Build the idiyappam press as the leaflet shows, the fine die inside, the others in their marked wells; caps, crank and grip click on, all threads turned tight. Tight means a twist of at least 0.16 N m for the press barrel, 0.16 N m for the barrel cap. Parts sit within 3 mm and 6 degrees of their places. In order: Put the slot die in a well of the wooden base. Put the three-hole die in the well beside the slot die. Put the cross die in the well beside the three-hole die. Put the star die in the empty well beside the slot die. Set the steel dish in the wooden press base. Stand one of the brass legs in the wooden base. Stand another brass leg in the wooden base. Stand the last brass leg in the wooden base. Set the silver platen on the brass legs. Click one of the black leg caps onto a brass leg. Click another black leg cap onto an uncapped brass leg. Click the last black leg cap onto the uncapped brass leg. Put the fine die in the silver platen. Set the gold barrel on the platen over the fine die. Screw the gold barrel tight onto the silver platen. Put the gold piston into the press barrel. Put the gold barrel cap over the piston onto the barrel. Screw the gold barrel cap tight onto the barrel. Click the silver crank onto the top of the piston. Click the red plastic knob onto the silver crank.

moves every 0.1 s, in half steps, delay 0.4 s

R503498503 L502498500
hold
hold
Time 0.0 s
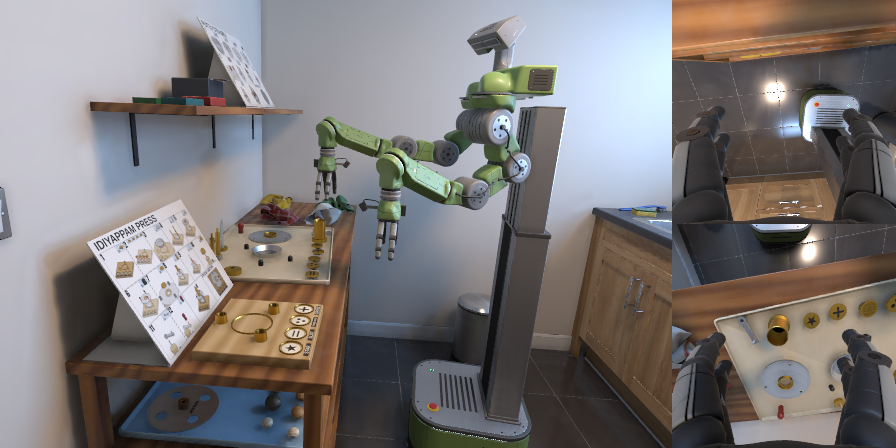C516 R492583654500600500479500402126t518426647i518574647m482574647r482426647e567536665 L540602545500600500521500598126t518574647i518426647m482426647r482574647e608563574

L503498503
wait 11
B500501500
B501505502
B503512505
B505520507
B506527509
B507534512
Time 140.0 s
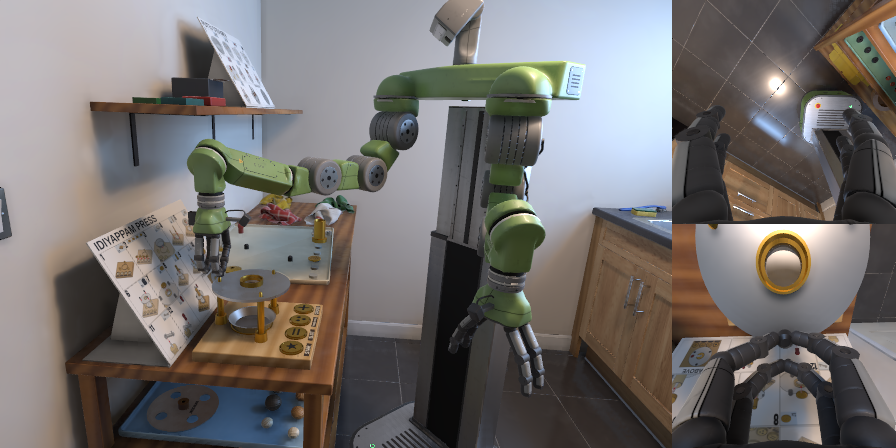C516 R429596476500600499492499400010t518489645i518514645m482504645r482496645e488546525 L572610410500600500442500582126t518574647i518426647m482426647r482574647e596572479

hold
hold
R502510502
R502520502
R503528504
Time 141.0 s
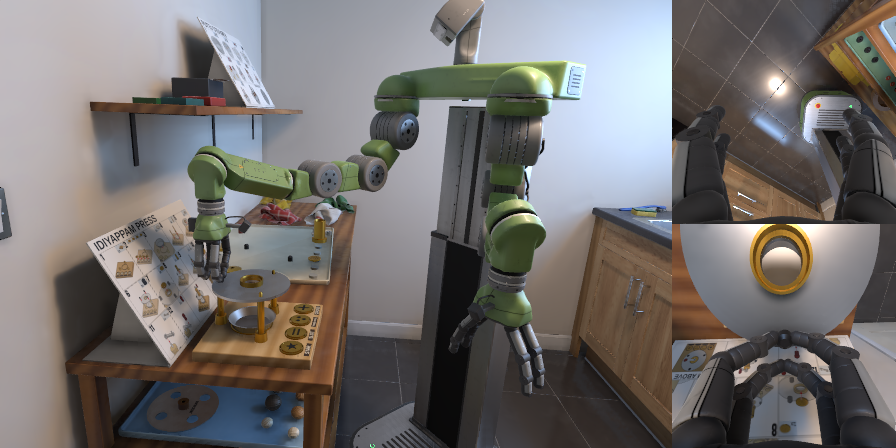C516 R429599475500600498492498400009t519489645i518514645m482504645r482496645e488548525 L572610411500600500442500582126t518574647i518426647m482426647r482574647e596572479

hold
Rt500529480i500457464
Rt500525483i500460468
R497524507t500486508i500511507m500511502r500489502
R497510507t500483507i500514506m500515501r500485501
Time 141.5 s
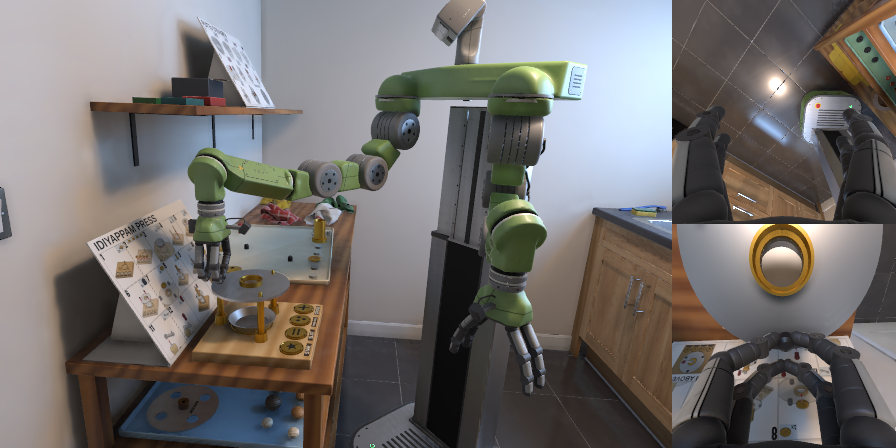C516 R430601475501600498492498400000t518496641i518507642m482504645r482496645e487548525 L572610411500600500442500582126t518574647i518426647m482426647r482574647e596572479

R497498507m500514501r500486501
R497496505t500482506i500515505
Rt500486505i500512504
R503502506t500488504i500510503r500498501
R503502506t500490503
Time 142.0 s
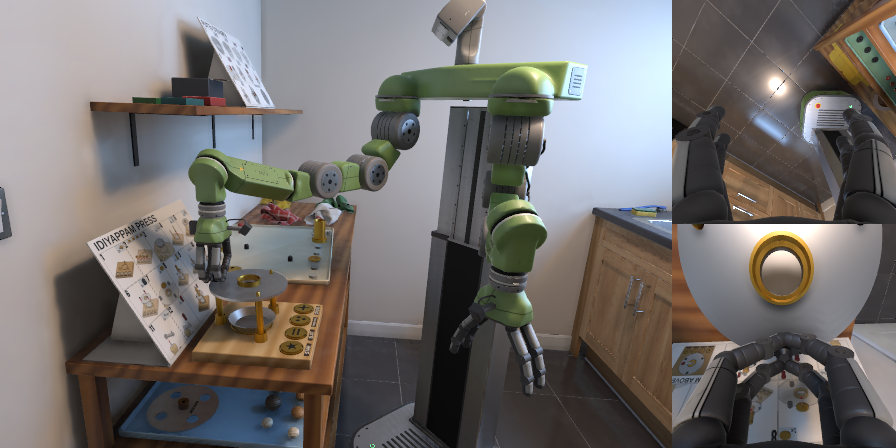C516 R430601475500600498492498400000t518496641i518505642m482509645r482492645e488548525 L572610411500600500442500582126t518574647i518426647m482426647r482574647e596572479

R503496506
R501490504
R498484500t499500500i500498500
R498482498502500500500t500505499i500496499
R500488500t500506498
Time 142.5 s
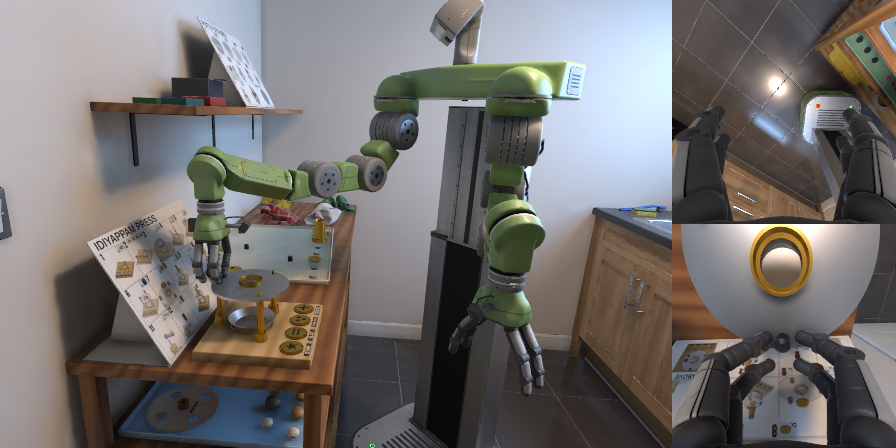C516 R429599476500600499492499400026t519479647i518521647m482519646r482481647e488548525 L572610410500600500442500582126t518574647i518426647m482426647r482574647e596572479

Rt500505499i500497499
Rt500503499
hold
Rt500503500i500497500m500498500r500503500
Rt500505500i500495500m500496500r500506500
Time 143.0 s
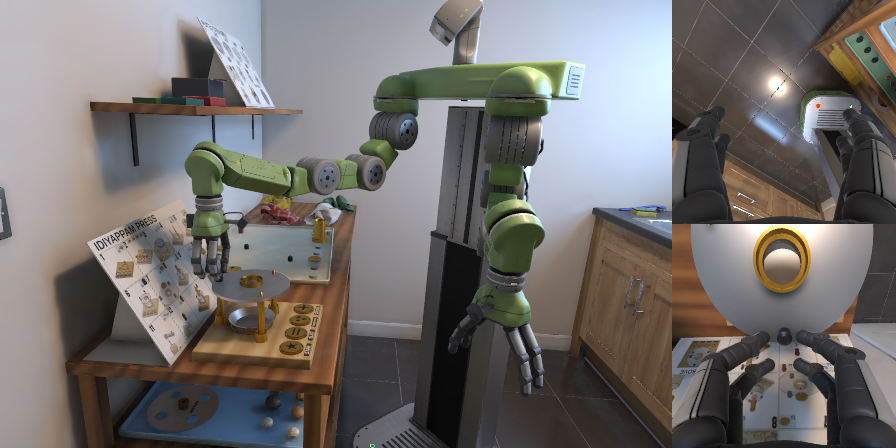C516 R428596475500600500492500400027t518478647i518521647m482519646r482481647e487545524 L572610410500600500442500582126t518574647i518426647m482426647r482574647e596572479

Rt500505500i500495500m500496500
Rt500505500i500495500m500496500r500506500
Rt500505500i500495500m500496500r500505500
Rt500502500i500495500m500496500
Rt500506497i500490496m500492497r500509496
hold
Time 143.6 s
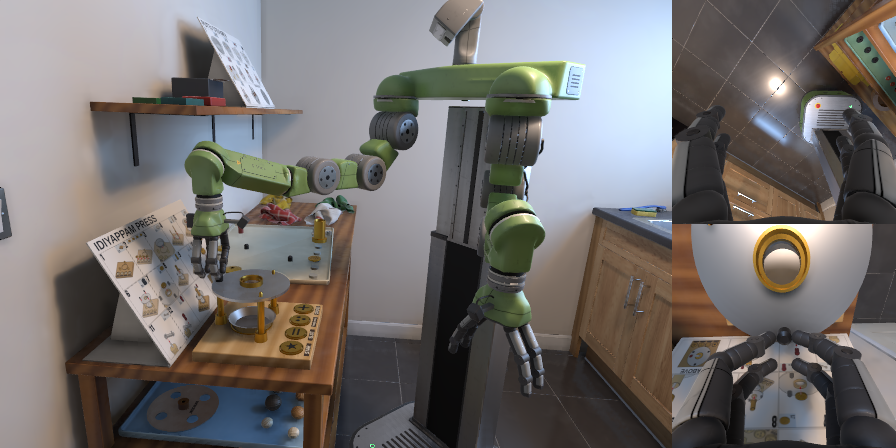C516 R428596475500600500492500400015t518485647i518516647m482516646r482485647e487545524 L572610410500600500442500582126t518574647i518426647m482426647r482574647e596572479

R501502504t500508497i500490496m500493497r500508497
R501508504m500496499
R501516504
R501522504
R501528504t500504499
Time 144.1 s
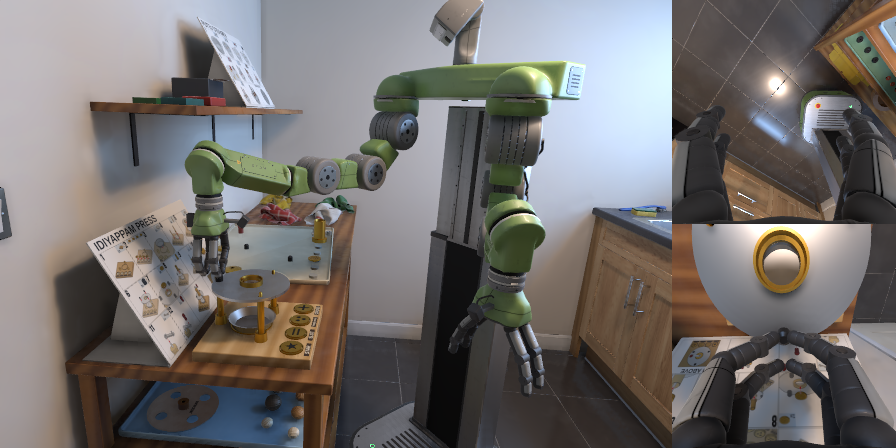C516 R428596475500600500492500400007t518488646i518512646m482509645r482492645e487545524 L572610410500600500442500582126t518574647i518426647m482426647r482574647e596572479

R501534504
R501538504t500504499
R501540504
hold
R499538506
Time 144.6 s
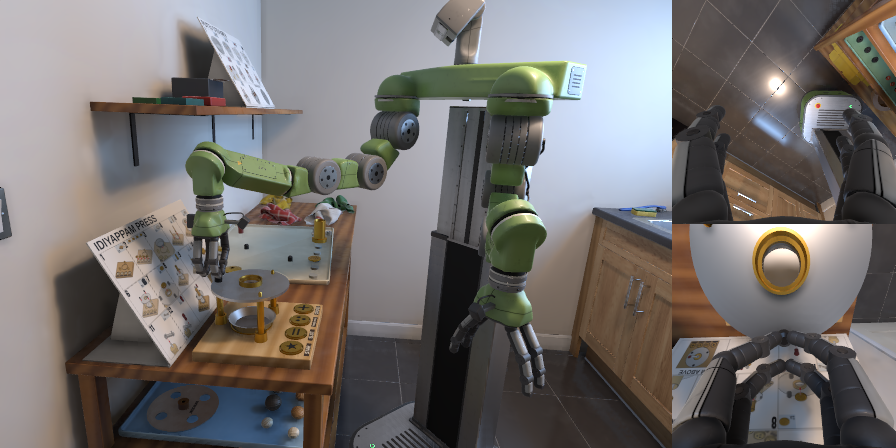C516 R429597475500600499492499400005t518491645i518511646m482508645r482495645e487546524 L572610411500600500442500582126t518574647i518426647m482426647r482574647e596572479

hold
R499534506t500503500i500494499m500497499r500503499
R501514506t500501500i500498500m500499500r500501500
R501494504t500499500i500500501m500501500r500499500
R498488502t500499500i500501500m500501500r500499500e504492501
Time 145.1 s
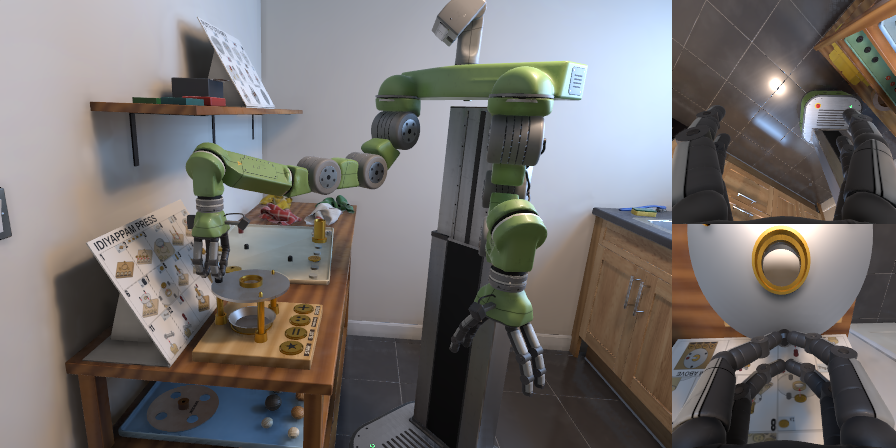C516 R429597475500600499492499400005t518491645i518512645m482508645r482495645e486546524 L572610411500600500442500582126t518574647i518426647m482426647r482574647e596572479

R501486504t500498500i500502500m500502500r500498500e504490501 Le500500500
R503476510t500497500i500503500m500503500r500497500e505490505 Le500502500
R509468521t500493500i500507500m500508500r500491500
R511472545t500487501i500512501m500514501r500483501
R511486573t500486501i500513500m500515501r500482501
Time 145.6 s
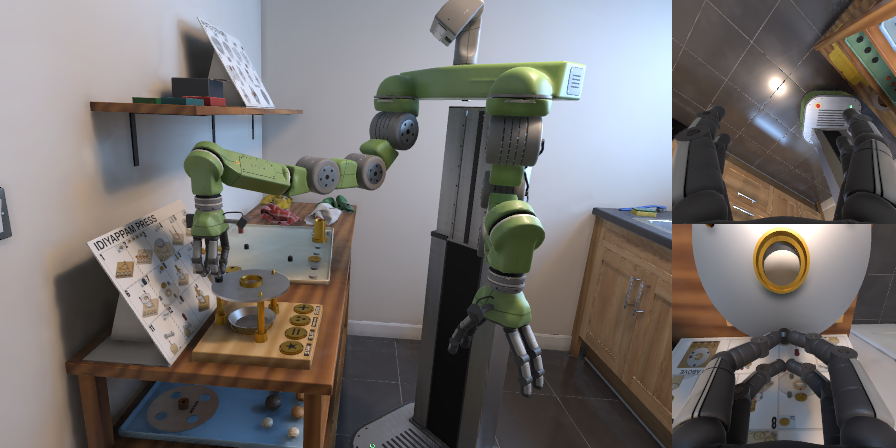C516 R428596475501600500492500400007t518489645i518512646m482509645r482494645e487545524 L571611410500600500442500582126t518574647i518426647m482426647r482574647e596572479

R513500595t500490501i500509501m500512501r500486501
R515508609t500495501
R516518615
R515522613i500501500
R515526611
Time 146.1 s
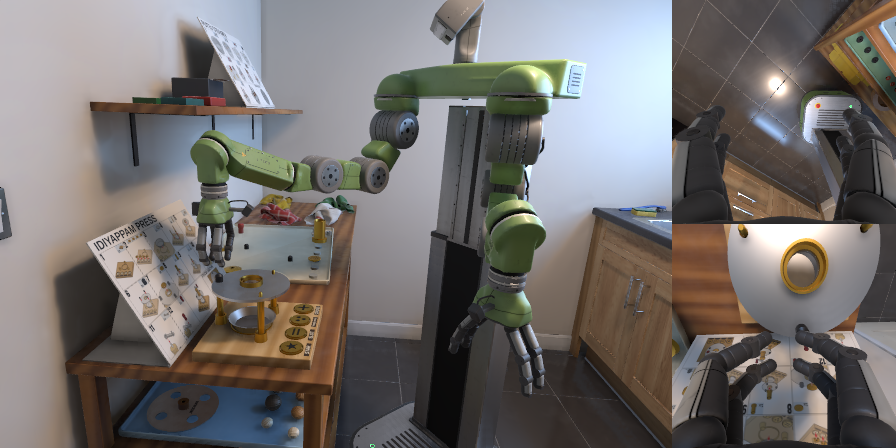C516 R430591484500600500492500400029t518477646i518523646m482521646r482480646e490546530 L572610410500600500442500582126t518574647i518426647m482426647r482574647e596572479

R513530611
R513534611
R513536609
R515538609
R514538607
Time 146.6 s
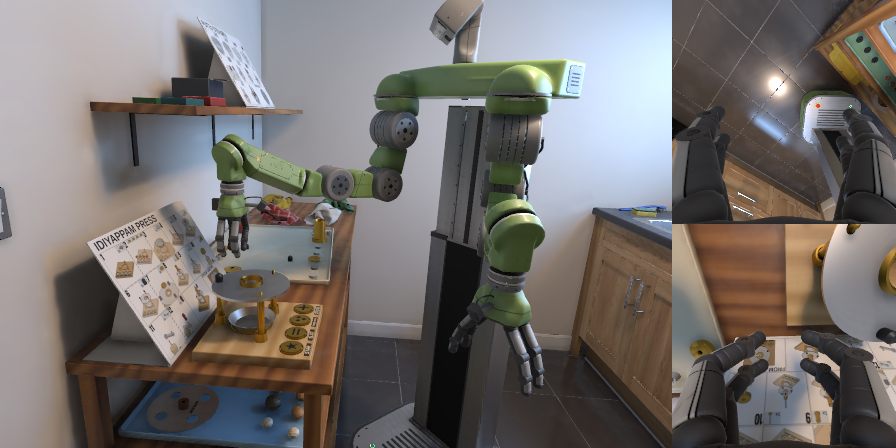C516 R433594509500600499492499400039t518472647i518527647m482527646r482473646e499554547 L572610411500600500442500582126t518574647i518426647m482426647r482574647e596572479

R514540603
R513538595
R509534575
R506526552
R504514528
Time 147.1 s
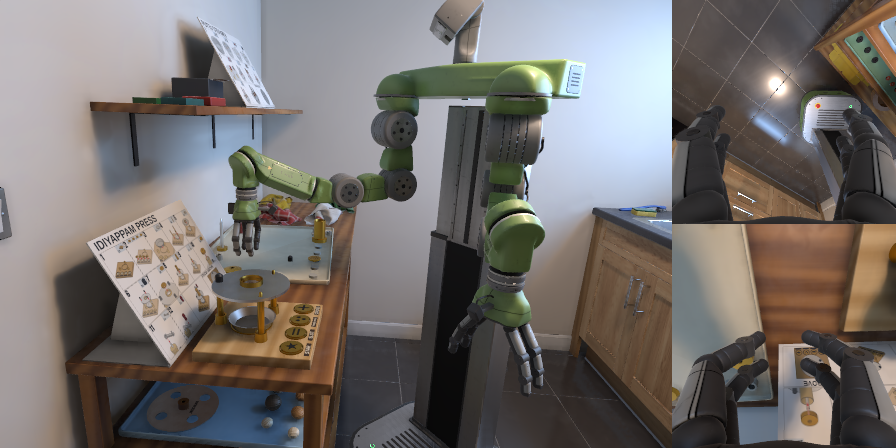C516 R437604540500600499492499400039t518472647i518528646m482527646r482473646e508562561 L572610411500600500442500582126t518574647i518426647m482426647r482574647e596572479

hold
hold
hold
hold
hold
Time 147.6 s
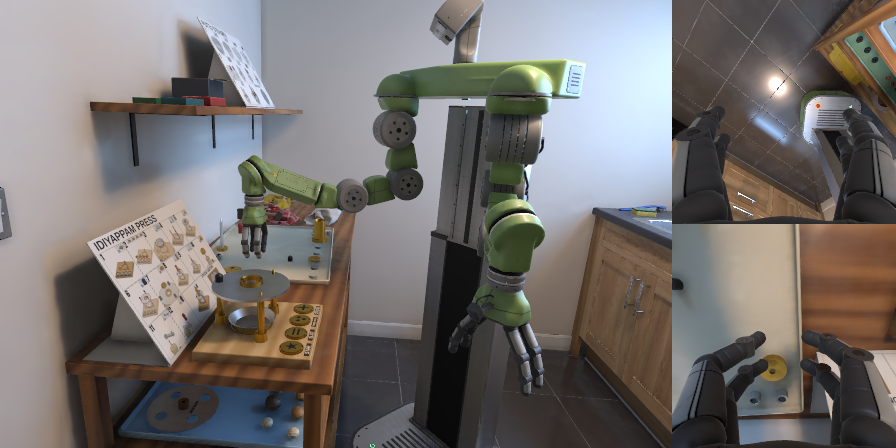C516 R439612557501600500492500400039t518472647i518528646m482527646r482473646e513567567 L572610411500600500442500582126t518574647i518426647m482426647r482574647e596572479

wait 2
B499501505
B495505519
B490508538
R508496497 B486511551
B486511553
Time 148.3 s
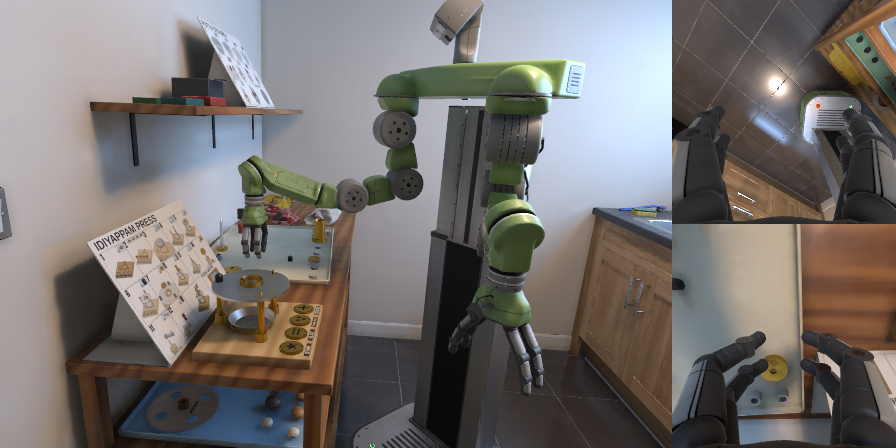C516 R438612557500600500492500400039t518472647i518528646m482527646r482473646e513567567 L572610411500600500442500582126t518574647i518426647m482426647r482574647e596572479

B489509543
B494505524
hold
hold
hold
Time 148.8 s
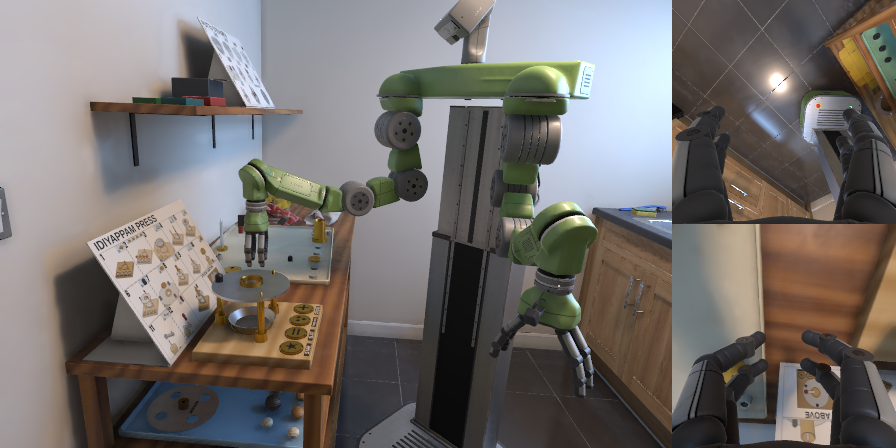C516 R444612537500600500505500400039t518472647i518528646m482527646r482473646e517567556 L596610409500600500432500573126t518574647i518426647m482426647r482574647e611572481

hold
hold
hold
hold
hold
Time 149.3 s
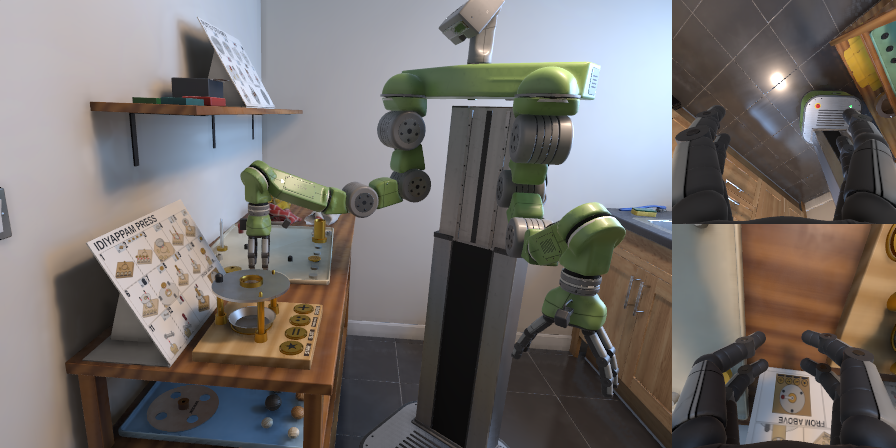C516 R446612531501600500509500400039t518472647i518528646m482527646r482473646e518567553 L603610410500600500429500570126t518574647i518426647m482426647r482574647e615572481

hold
R495494524
R491488548
R488486578500502500500
R486488600
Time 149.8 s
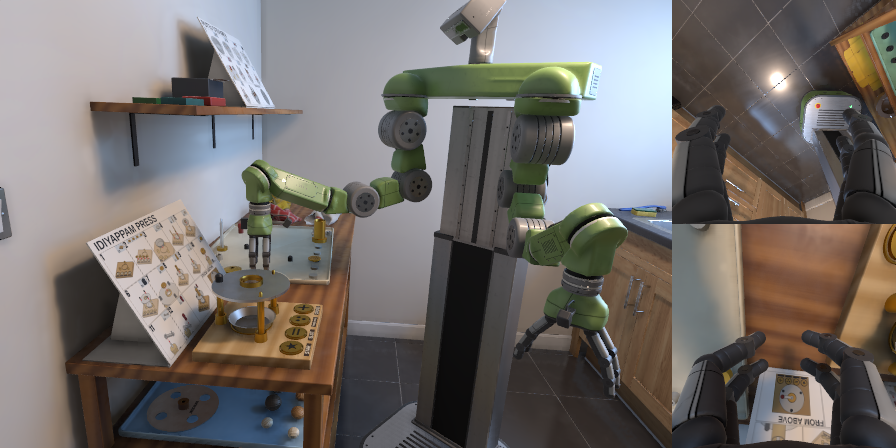C516 R447612531500600500509500400039t518472647i518528646m482527646r482473646e518567553 L603610410500600500429500570126t518574647i518426647m482426647r482574647e615572481

R485492612500502500500
R487496616
R491498616
R497500616502502500500
R505504616
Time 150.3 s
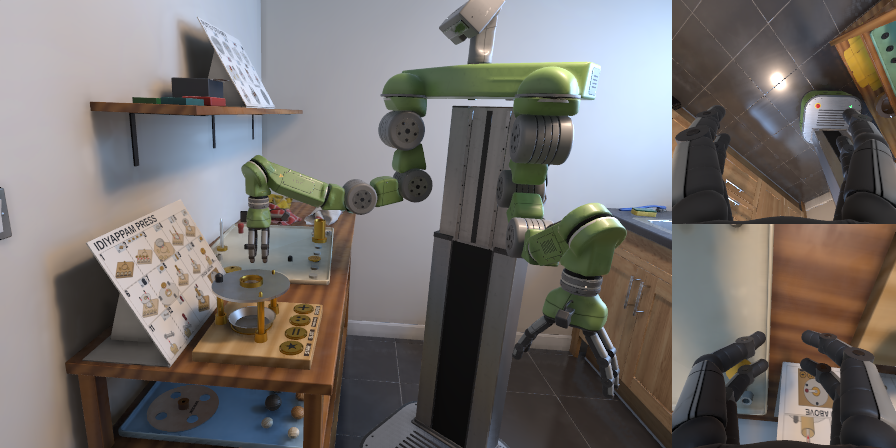C516 R444610545501600500508500400039t518472647i518528646m482527646r482473646e518565558 L603610410500600500429500570126t518574647i518426647m482426647r482574647e615572481

R513508612502502500500
R530518607
R544526597502502502500
R558536571
R563542543502502500500
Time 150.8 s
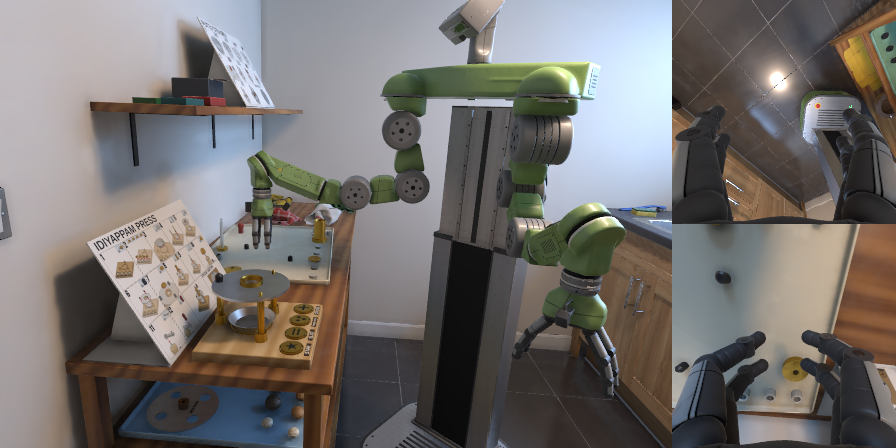C516 R442610573501600499507499400039t518472647i518528646m482527646r482473646e516564566 L603610410500600500429500570126t518574647i518426647m482426647r482574647e615572481

R550540519
R530530505
R512516500
R504506500
hold
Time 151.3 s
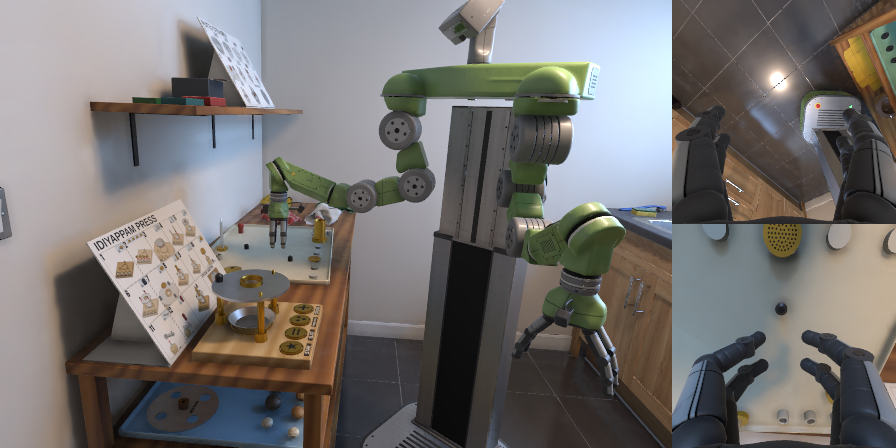C516 R453618597500600500506500400039t518472647i518528646m482527646r482473646e525568571 L603610410500600500429500570126t518574647i518426647m482426647r482574647e615572481

hold
hold
hold
hold
hold
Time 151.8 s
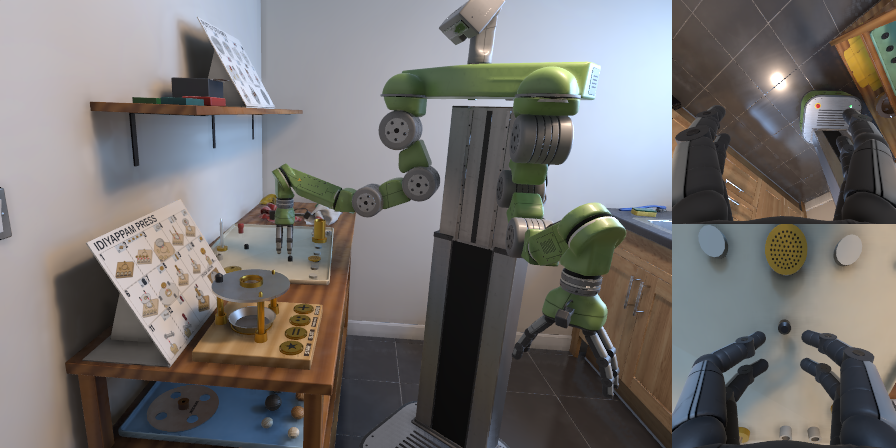C516 R457622598500600500505500400039t518472647i518528646m482527646r482473646e528571570 L603610410500600500429500570126t518574647i518426647m482426647r482574647e615572481

hold
R504516500t500502500i500498500m500498500r500502500
R506532498498500500500t500505500i500495500m500496500r500504500
R506538498t500505500
R502530500t500505500i500495500m500496500r500504500
R502518502500500502500t500505500i500495500m500496500r500504500
Rt500505500i500495500m500496500r500504500
Rt500505500i500495500m500496500r500504500
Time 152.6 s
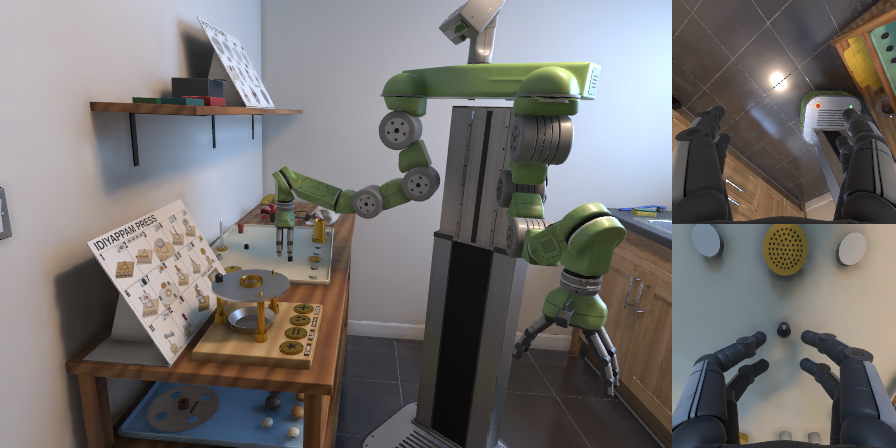C516 R458626597501600500506500400036t518474647i518526646m482526646r482474646e528572570 L603610410500600500429500570126t518574647i518426647m482426647r482574647e615572481

Rt500505500i500495500m500496500r500504500
Rt500505500i500495500m500496500r500504500
Rt500505500i500495500m500496500r500504500
Rt500500499i500500499m500496500r500504500
Rt500499499i500500499m500496500r500504500
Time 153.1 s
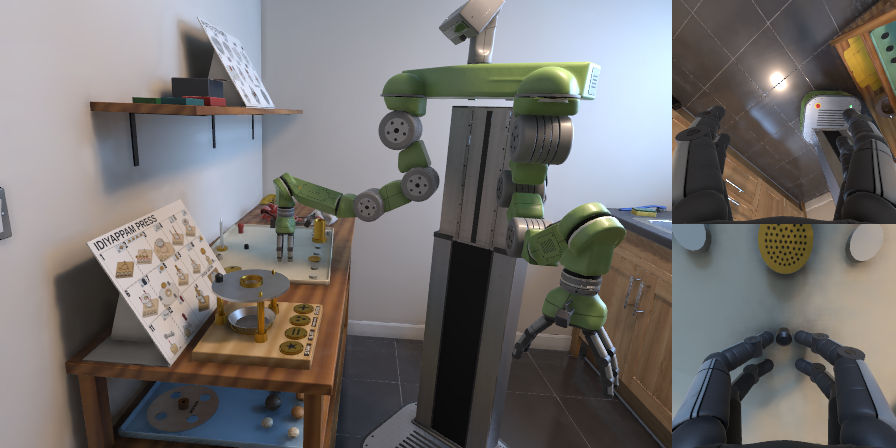C516 R458630597500600500505500400022t518481647i518520646m482521646r482479646e529574569 L603610410500600500429500570126t518574647i518426647m482426647r482574647e615572481

Rm500496500r500504500
Rm500496500r500504500
Rt500499500i500501500m500496500r500504500
Rm500496500r500504500
Rm500496500r500504500
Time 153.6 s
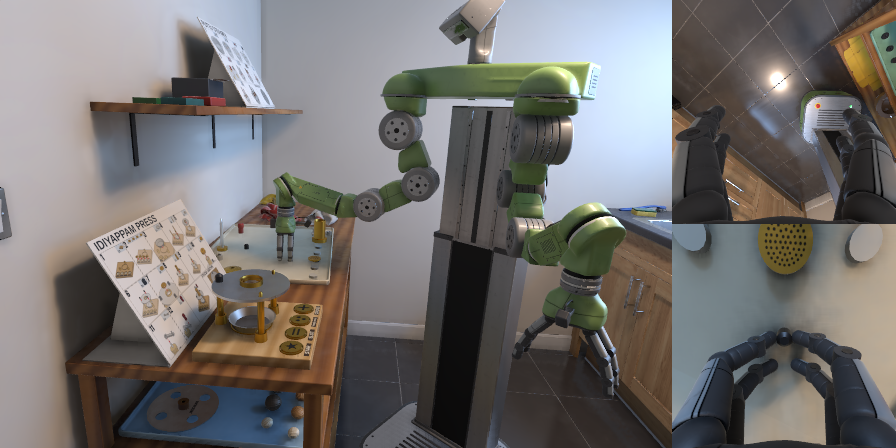C516 R458630597500600500505500400016t518485646i518517646m482515646r482485646e529574569 L603610410500600500429500570126t518574647i518426647m482426647r482574647e615572481

Rm500496500r500504500
Rm500496500r500504500
Rm500499500r500501500
Rt500516493i500477490m500478488r500522488
Rt500502500i500498500m500497500r500503500
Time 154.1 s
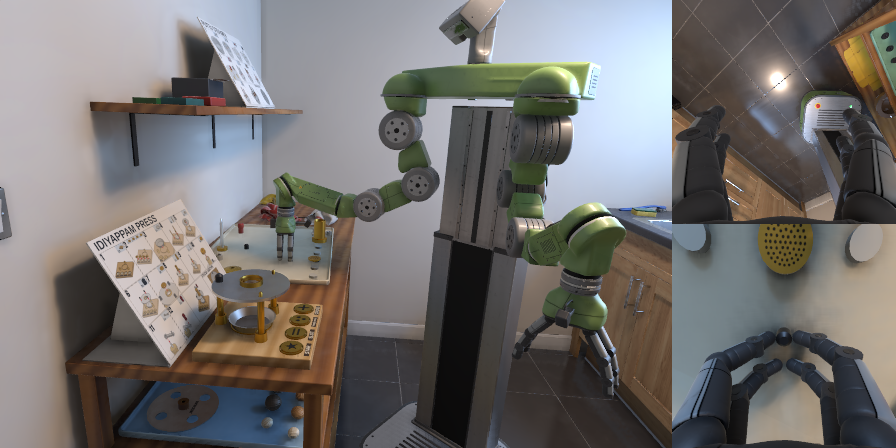C516 R458630597500600500505500400018t518483646i518518646m482509646r482491646e529574569 L603610410500600500429500570126t518574647i518426647m482426647r482574647e615572481

Rt500501500i500498500m500496499r500504499
Rt500517492i500475488m500474484r500526484
Rt500532480i500456469m500457463r500544463
Rt500538473i500450458m500451451r500549451
Ri500451459m500452453r500548453
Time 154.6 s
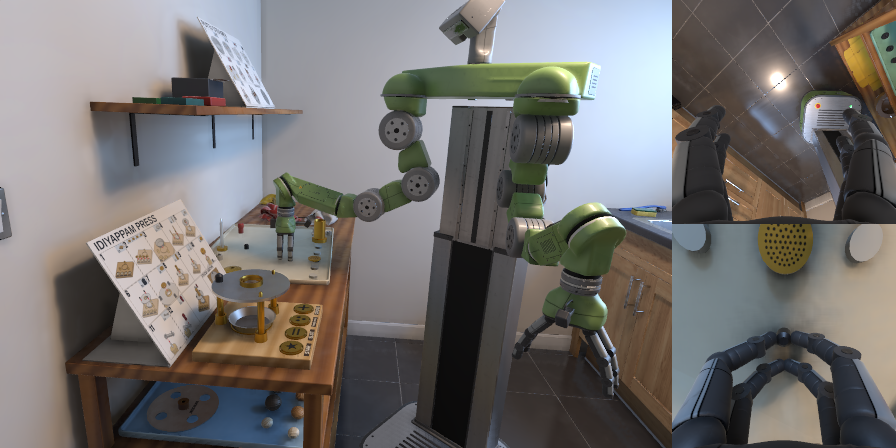C516 R458630597500600500505500400013t518486645i518515645m482506646r482494646e529574569 L603610410500600500429500570126t518574647i518426647m482426647r482574647e615572481

Rr500548453
Rt500535477i500452461m500453456r500547455
R500490500t500530482i500457469m500458464r500543464e496508500
R496472500500498500500t500524487i500463477m500463473r500537473
R486450498500494500500t500519492i500470484m500470481r500530481
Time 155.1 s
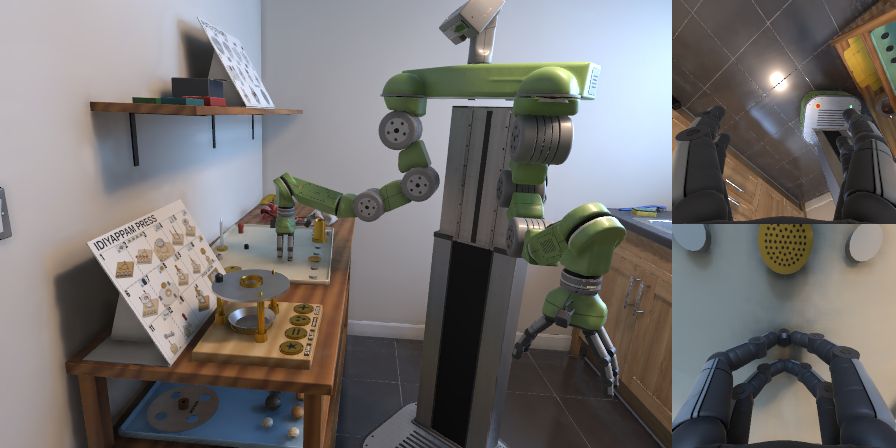C516 R458630597500600500505500400010t518488644i518514645m482504645r482496645e529574569 L603610410500600500429500570126t518574647i518426647m482426647r482574647e615572481

R464432493500488500500t500516493i500474487m500474484r500526484
R448424479500484500500
R445424457500484500500
R454432433500482500500
R468440415500482500500
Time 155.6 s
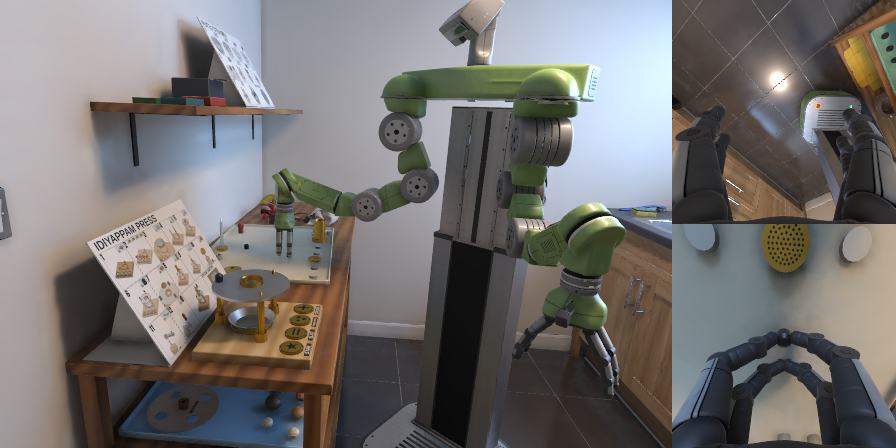C516 R457626597500600500506500400011t518487644i518514645m482504645r482495645e527573570 L603610410500600500429500571126t518574647i518426647m482426647r482574647e615572481

R480448406500482500500
R490456400498482500500t500519491i500473486m500471482r500529482
R496462396498484500500t500521490i500471484m500470480r500530480e489492470
R500468394498484500500t500519491i500474486m500472482r500528482
R500472394498482500500t500521489i500470483m500469479r500531479
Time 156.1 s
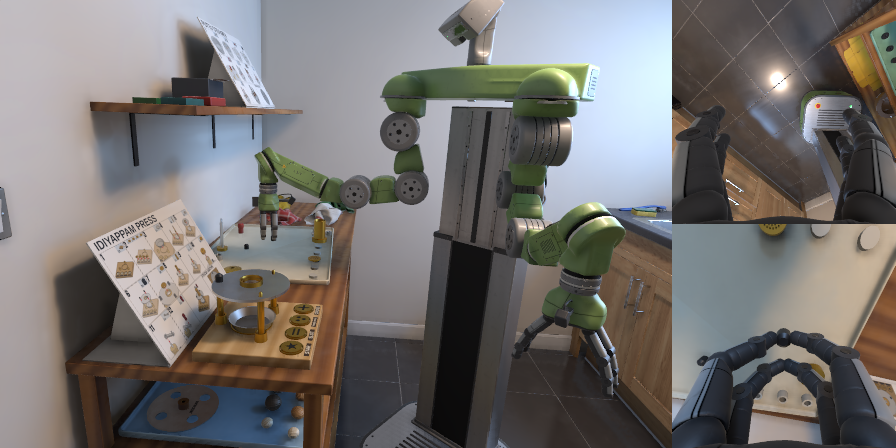C516 R444607584500600500522500403011t518486645i518514645m482505646r482495646e517563569 L603610410500600500429500570126t518574647i518426647m482426647r482574647e615573481

R504474394500482500500t500525486i500464478m500464473r500536473
R508480392500482500500t500522489i500469483m500469479r500532479
R510482392498482500500t500517492i500475487m500473484r500527484
R510484392498484500500t500521489i500470483m500469479r500531479
R512486392498484500500t500525486i500464478m500464473r500536473
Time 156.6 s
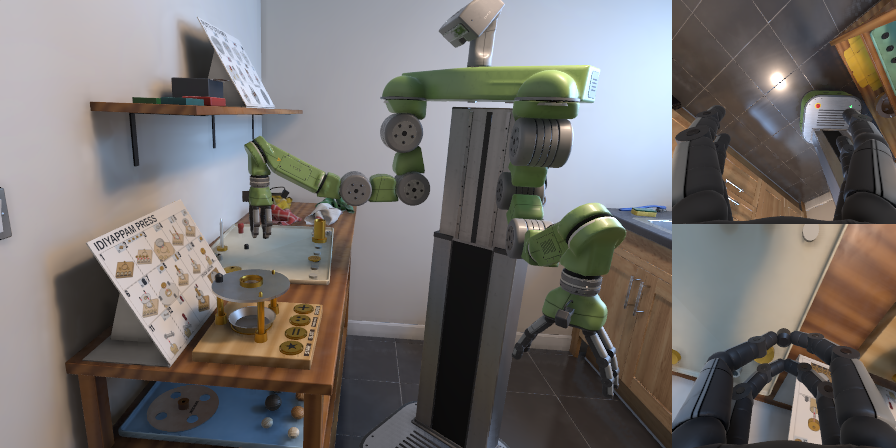C516 R442597556500600500537500407011t518486645i518514645m482505646r482495646e515559561 L603610410500600500429500570126t518574647i518426647m482426647r482574647e615573481

R515488390498482500500t500521489i500469483m500468479r500532479
R514490392498482500500i500470483m500469479r500531479
R514490392498482500500t500525486i500464478m500464473r500536473
R516492392498484500500t500529483i500460473m500460468r500541468e485488452
R516494392498482502500t500532479i500456467m500456461r500544461e489478450 Le500502500
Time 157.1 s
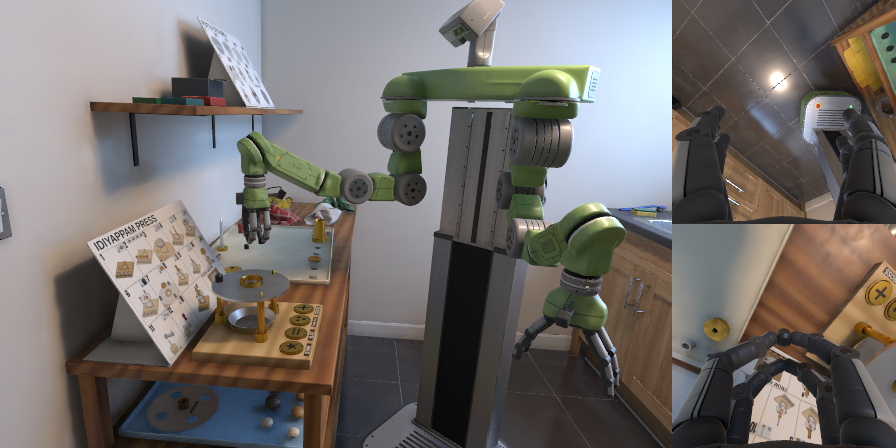C516 R444593528500600501551500414011t519487645i518514645m482505645r482495646e513556551 L603610410500600500429500570126t518574647i518426647m482426647r482574647e615573481

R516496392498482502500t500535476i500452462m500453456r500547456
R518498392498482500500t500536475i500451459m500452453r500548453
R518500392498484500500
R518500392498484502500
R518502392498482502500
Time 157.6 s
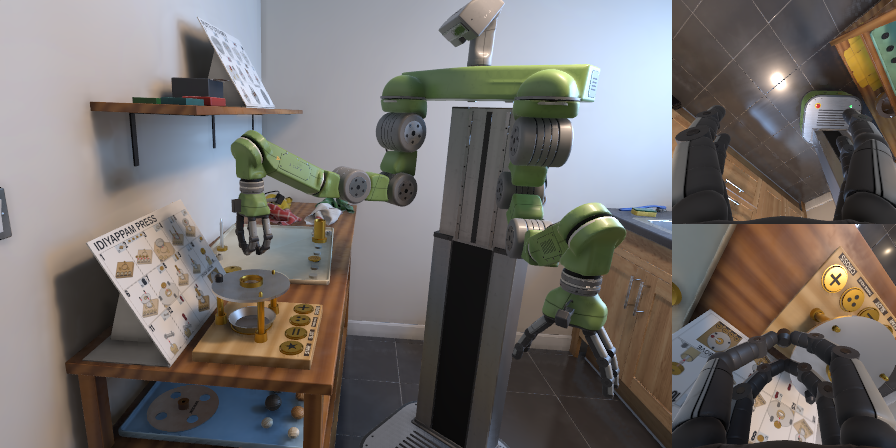C516 R448591499500600501565500424010t519487645i518514645m482505645r482496645e509553538 L603610410500600500429500570126t518574647i518426647m482426647r482574647e615573481

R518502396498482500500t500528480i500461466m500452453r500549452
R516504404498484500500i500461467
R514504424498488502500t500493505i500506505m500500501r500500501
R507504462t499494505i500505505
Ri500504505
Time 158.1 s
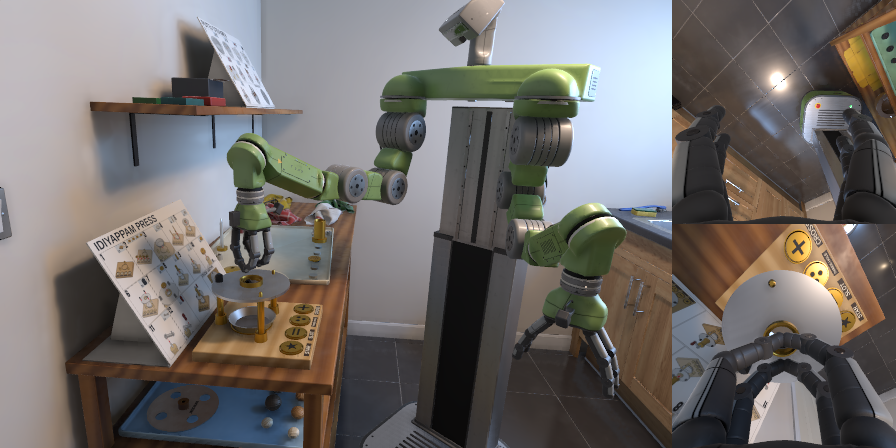C516 R452591473500600501575501433000t519495641i518504641m482504645r482496645e505550521 L603610409500600500429500570126t518574647i518426647m482426647r482574647e615573481

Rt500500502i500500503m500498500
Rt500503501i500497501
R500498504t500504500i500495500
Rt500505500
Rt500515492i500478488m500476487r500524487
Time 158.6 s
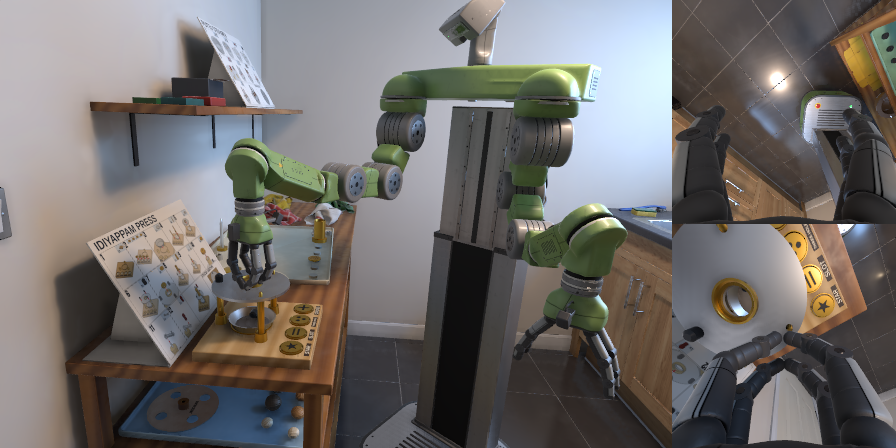C516 R455593454500600501581501442001t519491645i518507645m482506647r482493647e504547511 L603610409500600500429500570126t518574647i518426647m482426647r482574647e615573481

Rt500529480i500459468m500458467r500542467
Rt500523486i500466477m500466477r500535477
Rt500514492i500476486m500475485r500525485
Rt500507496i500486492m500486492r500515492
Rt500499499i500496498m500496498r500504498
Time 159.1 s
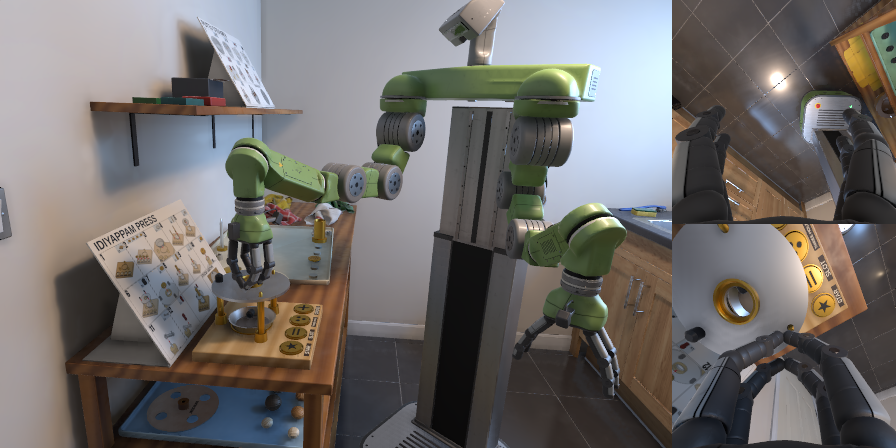C516 R455592454500600501581500441000t518494647i518506647m482506647r482494647e504547511 L603610409500600500429500570126t518574647i518426647m482426647r482574647e615573481

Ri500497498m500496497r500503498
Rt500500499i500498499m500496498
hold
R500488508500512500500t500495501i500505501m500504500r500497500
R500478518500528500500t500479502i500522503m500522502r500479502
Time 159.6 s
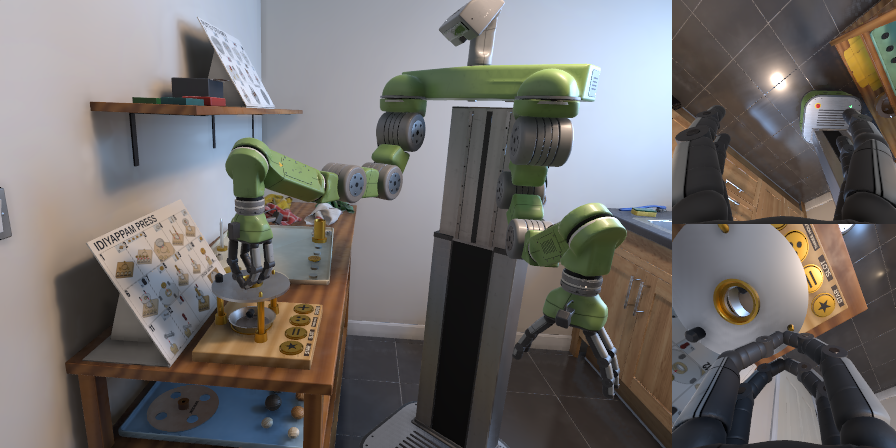C516 R455592454500600500581500441000t518493646i518505646m482506647r482495647e504547511 L603610409500600500429500570126t518574647i518426647m482426647r482574647e615573481

R497474526500536500500t500467501i500536501m500536501r500464501
R497476532500538500500t500470500i500534500m500534500r500465500
R495480536500540500500i500522498m500522498r500478498e500496520
R495486538500540500500t500494499m500509498
R495490540500540500500i500503499r500498499
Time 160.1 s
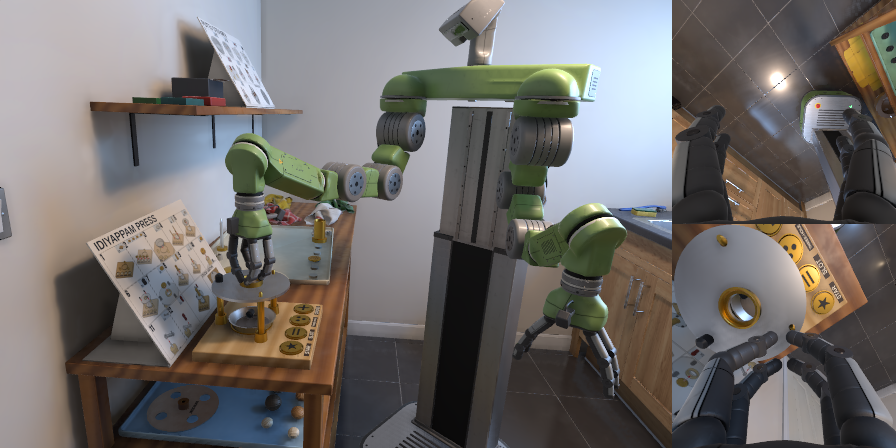C516 R455590456500600500573501432019t518480647i518516648m482516648r482485648e504547512 L603610409500600500429500570126t518574647i518426647m482426647r482574647e615573481

R495494540500538500500
R495500538500538500500m500499500
R493506538500540498500t500501500i500499500
R495512534500538498500r500501500
R497518528500536500500m500499500
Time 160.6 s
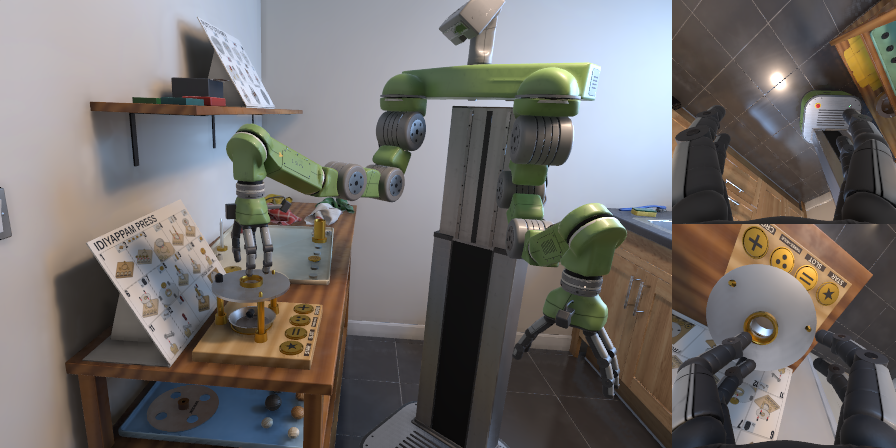C516 R453586465500600500544500410070t518457646i518543647m482544646r482457646e504547517 L603610409500600500429500570126t518574647i518426647m482426647r482574647e615573481

R500514518500524500500m500499500
hold
R500500502
hold
Re510464508
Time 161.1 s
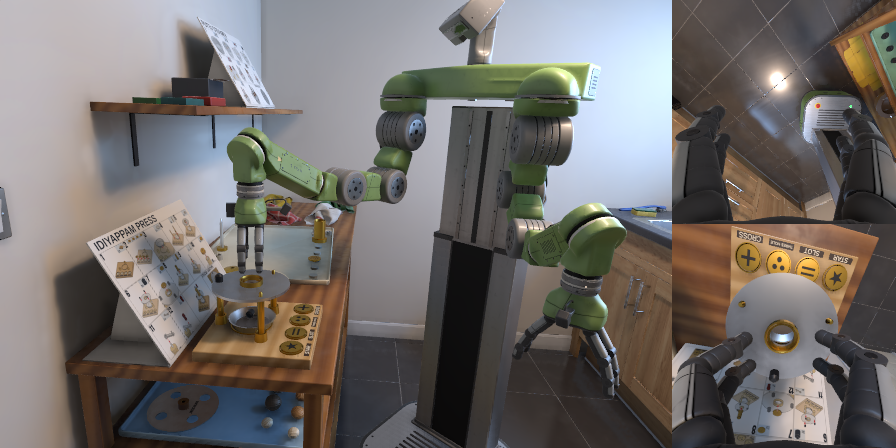C516 R452588473500600500515500401069t518457646i518543647m482543646r482457646e505552523 L603610410500600500429500570126t518574647i518426647m482426647r482574647e615573481

R502498502
hold
hold
R502498504
hold
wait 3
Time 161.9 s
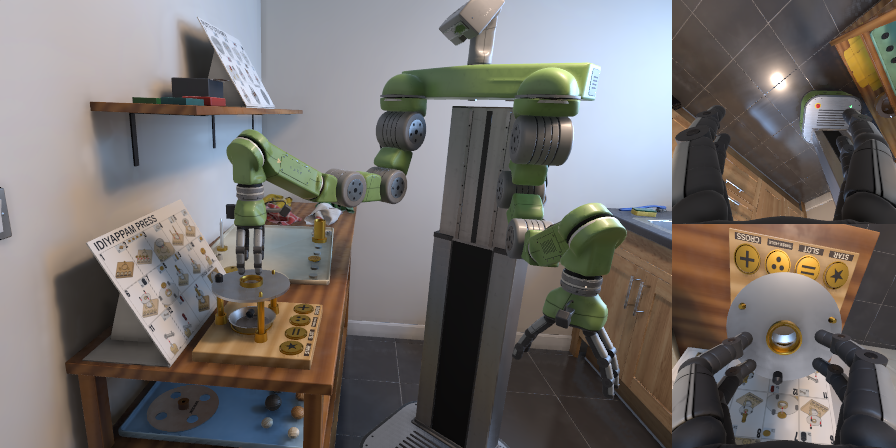C516 R452589474500600500511500401069t518458646i518543647m482542646r482457646e505553523 L603610409500600500429500570126t518574647i518426647m482426647r482574647e615573481

R502498498 B500500499
R504498496 B500500497
R508498492500498500500 B501500495
R510498490 B501500493
R510498486500496502500 B501500492
R510500484500496502500 B501500490
R514498480500496500500 B501500488
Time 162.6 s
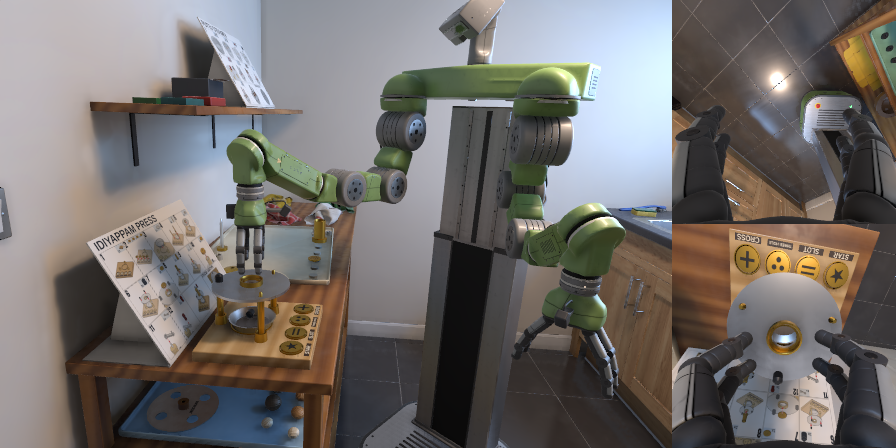C516 R452589474500600500510500401069t518458646i518543647m482542646r482457646e505553523 L602610409500600500429500571126t518574647i518426647m482426647r482574647e615573481

R516498478500494500500 B501500486
R518498476500494500500 B501500485
R519498474498494500500 B502500484
R521498469498492500500 B502500483
R522500467500492500500 B502500481
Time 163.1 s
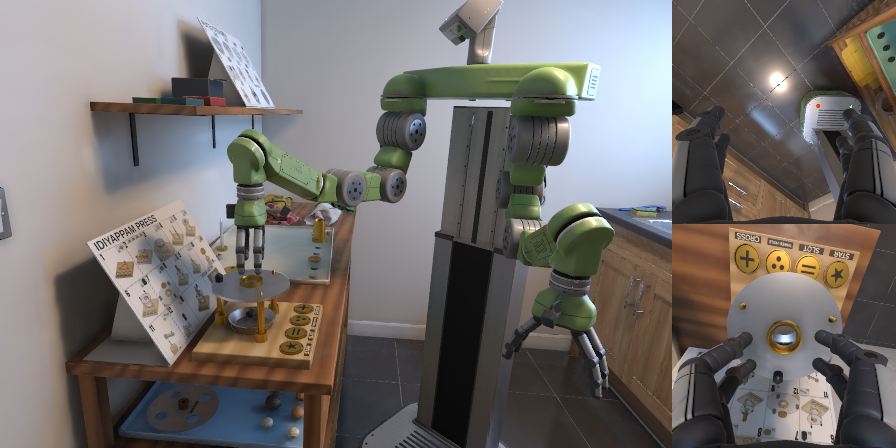C516 R452589474500600500510500401069t518458646i518543647m482542646r482457646e505553523 L597610409500600500432500573126t518574647i518426647m482426647r482574647e613573480

R524498465500492500500 B502500480
R526498466500492500500 B502500479
R527498463500492500500 B502500478
R526500461500492500500 B503500477
R527498460498490500500 B503500477
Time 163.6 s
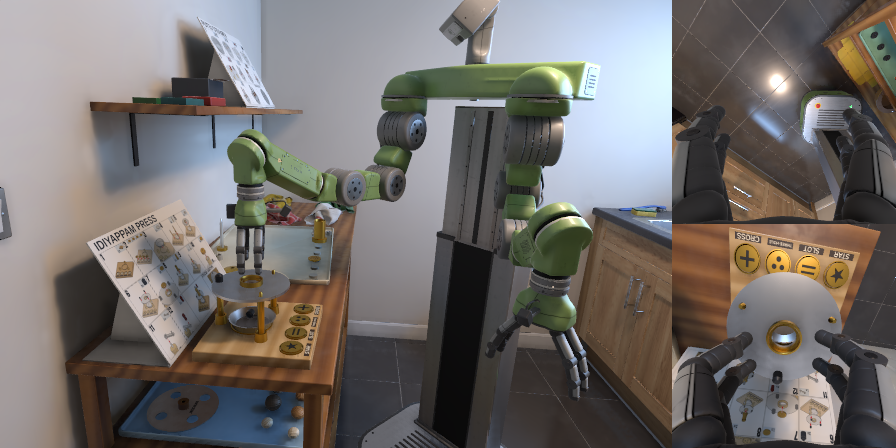C516 R452589474500600500510500401069t518458646i518543647m482542646r482457646e505552524 L588610408500600500437500577126t518574647i518426647m482426647r482574647e608573479

R526498458498490500500 B503500476
R530500457500490500500 B502500475
R529498458500490500500 B502500475
R531498459498490500500 B502500475
R532496456498490500500 B503500475
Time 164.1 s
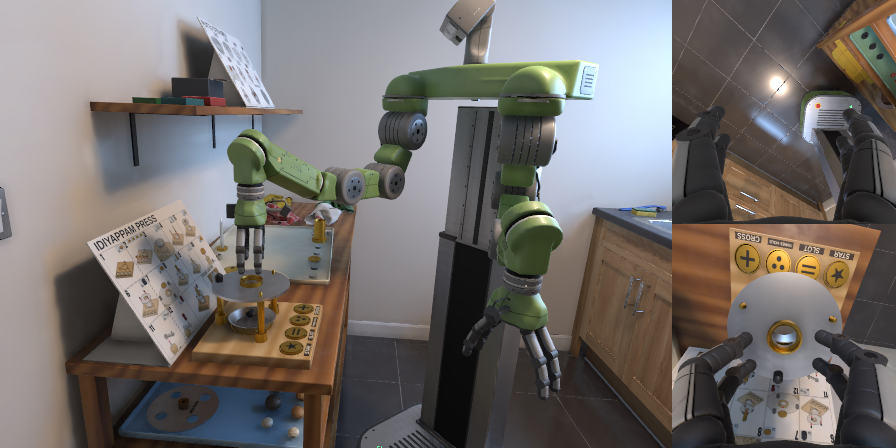C516 R452589474500600500511500401069t518458646i518543647m482542646r482457646e504552525 L576610409500600500443500582126t518574647i518426647m482426647r482574647e602573477

R529498456500490500500 B503500474
R528498456500490500500 B503500475
R528500459500490500500 B503500475
R530498460498490501500 B503500476
R529498459498490501500 B502500476
